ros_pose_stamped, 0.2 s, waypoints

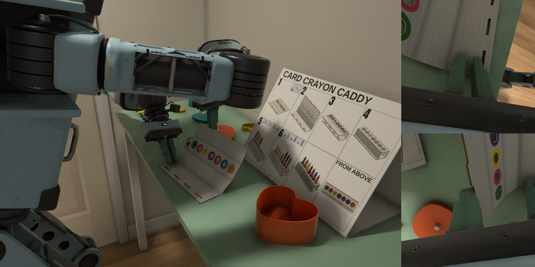R 485 -67 106, 2 0 -100, -100 -7 -2, 0. L 358 -30 19, -6 -69 -72, -99 -6 15, 10. Base. Camera -2 -818 500, 46 78 -42, 86 -52 -2
right_pose: {position: {x: 0.4846, y: -0.0671, z: 0.1059}, orientation: {x: -0.731, y: 0.682, z: -0.005, w: 0.006}}
right_gripper: {position: 0.0000}
left_pose: {position: {x: 0.3578, y: -0.0304, z: 0.0190}, orientation: {x: 0.695, y: -0.615, z: 0.222, w: 0.301}}
left_gripper: {position: 0.0100}
base: {forward: 0.0000, left: 0.0000, turn_left: 0.000}

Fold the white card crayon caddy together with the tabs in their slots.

right_pose: {position: {x: 0.4671, y: -0.0682, z: 0.1198}, orientation: {x: -0.732, y: 0.682, z: -0.001, w: 0.004}}
left_pose: {position: {x: 0.3581, y: -0.0297, z: 0.0137}, orientation: {x: 0.697, y: -0.615, z: 0.218, w: 0.298}}
left_gripper: {position: 0.0105}
base: {forward: 0.0001, left: 0.0000, turn_left: 0.000}
